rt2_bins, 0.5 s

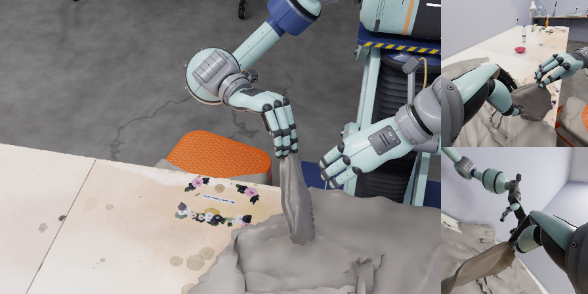R 508 -244 984, 56 52 -65, 33 58 75, 0, tips 15 41 125, 22 51 126, 2 47 124, -12 47 122. L 553 -151 1014, -34 -34 -88, -71 70 1, 42, tips 15 -18 125, 21 -75 126, 4 -75 125, -12 -76 122. Camera 1277 -178 1748, -69 -17 -71, -22 97 -2

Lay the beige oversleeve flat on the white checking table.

0 146 62 104 123 132 127 255 128 128 128 128 128 128 128 128 128 128 128 128 118 137 160 154 102 139 143 128 128 128 128 128 128 128 128 128 128 128 128
